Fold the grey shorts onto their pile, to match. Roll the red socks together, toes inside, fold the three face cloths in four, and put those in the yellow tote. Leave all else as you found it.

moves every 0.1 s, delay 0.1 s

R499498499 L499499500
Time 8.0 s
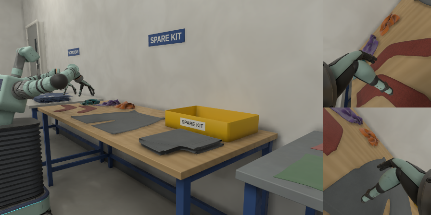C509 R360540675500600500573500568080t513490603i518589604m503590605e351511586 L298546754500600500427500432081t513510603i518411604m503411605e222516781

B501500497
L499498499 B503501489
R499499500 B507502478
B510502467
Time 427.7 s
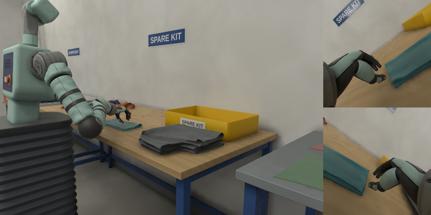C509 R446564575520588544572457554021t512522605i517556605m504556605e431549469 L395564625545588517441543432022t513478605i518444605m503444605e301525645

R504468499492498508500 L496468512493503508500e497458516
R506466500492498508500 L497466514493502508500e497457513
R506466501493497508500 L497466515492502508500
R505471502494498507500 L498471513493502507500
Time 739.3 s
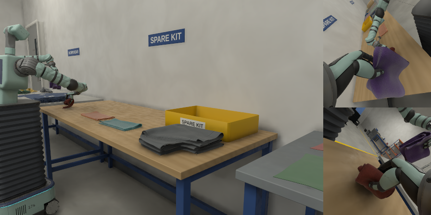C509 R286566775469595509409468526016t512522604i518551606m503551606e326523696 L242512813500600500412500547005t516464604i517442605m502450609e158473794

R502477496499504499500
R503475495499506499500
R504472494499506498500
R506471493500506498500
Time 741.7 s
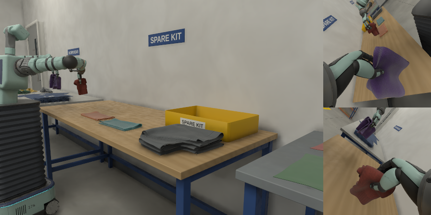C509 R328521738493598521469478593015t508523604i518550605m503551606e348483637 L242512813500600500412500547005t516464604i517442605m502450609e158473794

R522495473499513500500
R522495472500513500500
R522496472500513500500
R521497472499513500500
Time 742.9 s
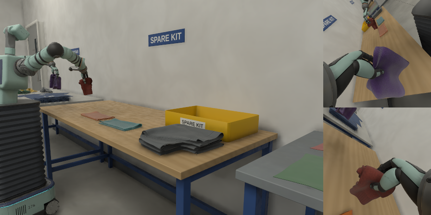C509 R345520718500598521502479598015t508523604i518550605m503551606e336465615 L243512813500600500412500547005t516464604i517442605m502450609e159473794

hold
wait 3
R498499499
hold
R499498499
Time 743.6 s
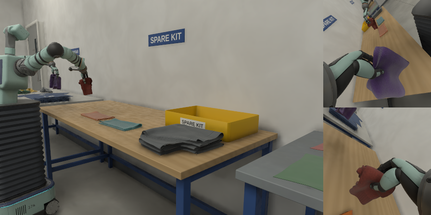C509 R345519718501598521502479598015t508523604i518550605m503551606e336465615 L243512813500600500412500547005t516464604i517442605m502450609e158473794

hold
hold
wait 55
B499498500
B498492501
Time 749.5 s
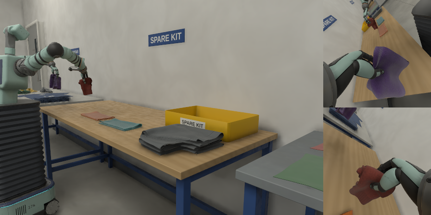C509 R345519718501598521502479598015t508523604i518550605m503551606e336465615 L243512813500600500412500547005t516464604i517442605m502450609e158473794

B496485502
B495478503
B493471503
B491464504
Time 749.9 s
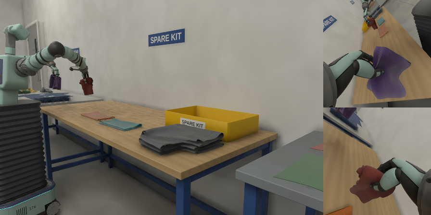C509 R349519713501598521501479598015t508523604i518550605m503551606e340465611 L246512807500600500412500547005t516464604i517442605m502450609e162473789

B490458505
B489453505
B487449506
B486444507
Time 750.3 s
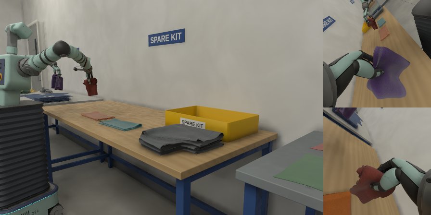C509 R362519700500598521500479598015t508523604i518550605m503551606e353465598 L257512792500600500411500546005t516464604i517442605m502450609e172473774

B486440507
B485437507
B484434507
B483432508
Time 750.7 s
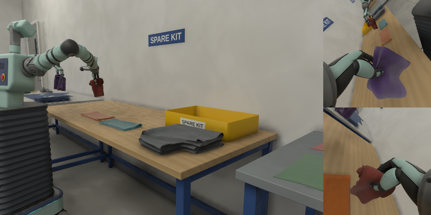C509 R379519682500598521498479598015t508523604i518550605m503551606e372465581 L272512772500600500410500544005t516464604i517442605m502450609e187473753

B483431508
B483430508
B483431508
B483432508
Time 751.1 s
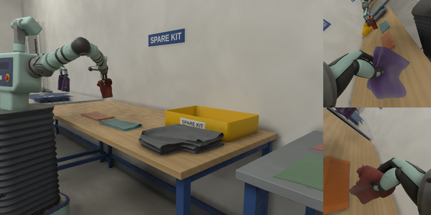C509 R399519661499598521495479598015t508523604i518550605m503551606e394465561 L291512749500600500409500541005t516464604i517442605m502450609e206473728

B484433507
B485436507
Lm503523488 B485439507
B486443507
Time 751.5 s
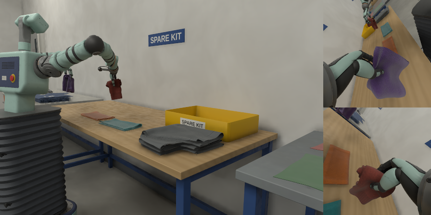C509 R419520643499598521493479598015t508523604i518550605m503551606e416465542 L308512728500600500408500539005t516464604i517442605m502450609e224473705

B487447506
B488452505
B490457505
B491463504
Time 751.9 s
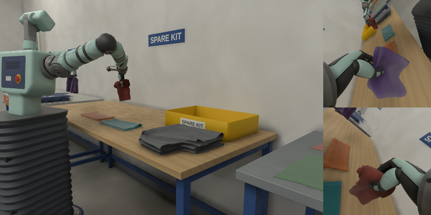C509 R435520629498598521492479597015t508523604i518550605m503551606e434465527 L323512712500600500407500538005t516464604i517442605m503450610e239473686

B492469503
B494476503
B496483502
B497489501
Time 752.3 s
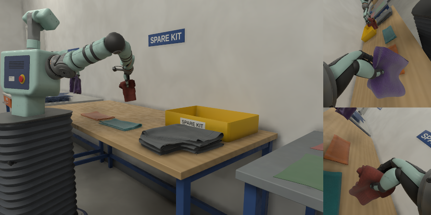C509 R444520621498598521491479597015t508523604i518550605m503551606e445465519 L331512703500600500407500537005t516464604i517442605m503450610e248473676

hold
B500499501
B499499502
B498498503
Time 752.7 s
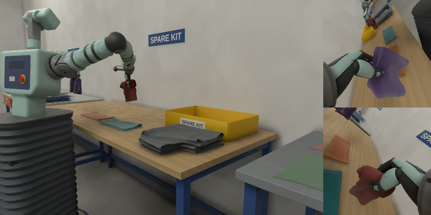C509 R445519620498598521490479597015t508523604i518550605m503551606e448465517 L331512702500600500407500536005t516464604i517442605m503450610e250473673

B497497504
B496496505
B495496505
B494495506
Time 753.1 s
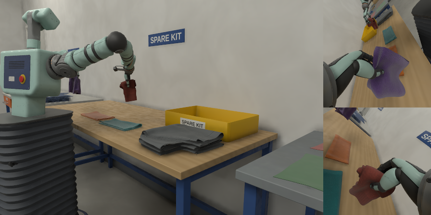C509 R444519620498598521489479597015t508523604i518550605m503551606e449465517 L330512700500600500406500535005t516464604i517442605m503450610e249473671

B494494507
B494494508
B493493508
B493493508
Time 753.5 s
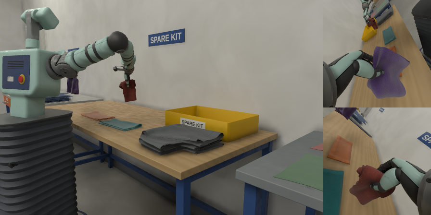C509 R444519619497598521487479597015t509523604i518550605m503551606e450465516 L328512697500600500406500533005t516464604i517442605m503450610e248473666

B493493509
B492493509
B492492509
B493493508
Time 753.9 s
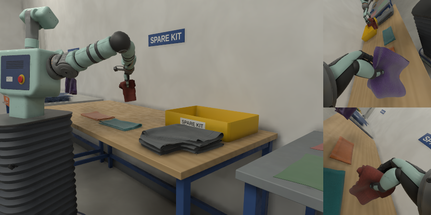C509 R444519617497598521484479597015t509522604i518550605m503551606e453465515 L326512692500600500405500531005t516464604i517442605m503450610e246473659

B493493508
B494494507
B494494507
B495495506
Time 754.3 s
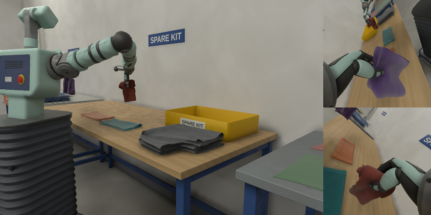C509 R444519616496598521482479596015t509522604i518550605m503551606e455465514 L324512688500600500404500528005t516464604i517442605m503450610e245473653

B496496505
B496496504
B497497504
Li500518494 B498498503
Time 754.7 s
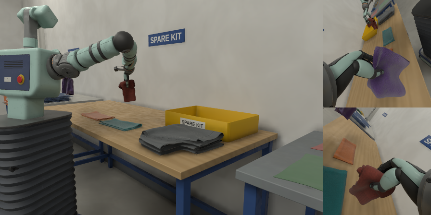C509 R443519616496598520481479596015t509522604i518550605m503551606e457465513 L322512686500600500404500527005t516464604i517442605m503450610e245473649

hold
B499499501
B496496505
B491492510
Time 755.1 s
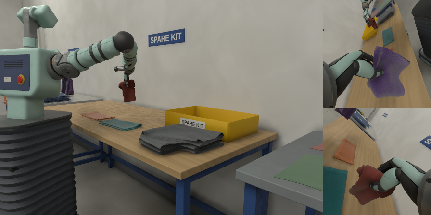C509 R443520616496598520480479596015t509522604i518550605m503551606e457465513 L322512685500600500404500526005t516464604i518442605m503450610e244473648

B487487515
B482482521
B478477526
B474473531
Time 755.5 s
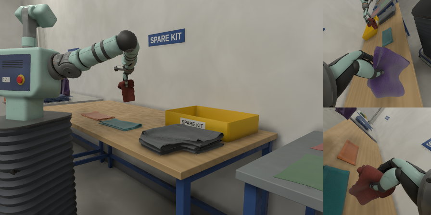C509 R442519613495598520475479595015t510522604i518550605m503551606e461465512 L317512676500600500402500521006t516464604i518442605m503449610e242473637

B470469536
B467465540
B463462544
Lt502469482 B460458548
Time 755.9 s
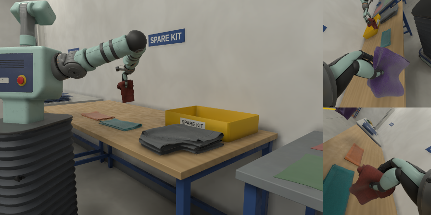C509 R442519609493598519466479592015t510522604i518550605m503551606e472465509 L312512659500600500401500512006t515464604i518443605m503449610e241473610

B458455551
R502499498 B456453554
B454451556
B453449558
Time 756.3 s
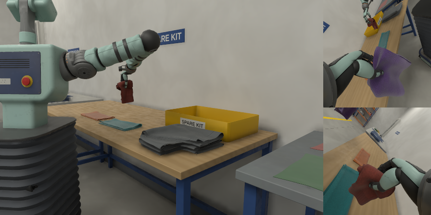C509 R442519600490598518450479584015t512522604i518550605m503550606e487465508 L305512627500600500400500494006t514464604i519443605m503449610e243473572

B452448559
B451447560
B451447560
Lm502525487 B451447560
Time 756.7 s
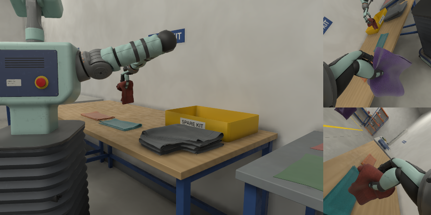C509 R444519592487598516436479574015t513522605i518550605m503550606e504465509 L304512593500600500403500476006t513465604i519443605m503449610e253473528

B452448559
B453449557
B455451555
B456453554
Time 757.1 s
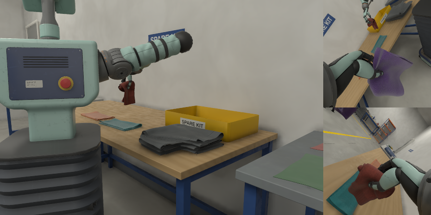C509 R448519584484598513424479561015t513522605i518550605m503550606e522465514 L310512560500600500409500459007t512465604i519443605m502448611e271473487

B458456551
B461459547
B464462543
B467465539
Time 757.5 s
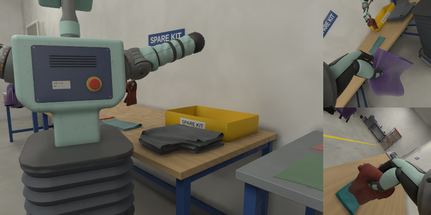C509 R452519578482598511415479549015t514522605i518550605m503550605e536465520 L319512533500600500416500446007t512465604i519444605m502448611e293473454

B471469535
B475474530
B479479525
B483483520
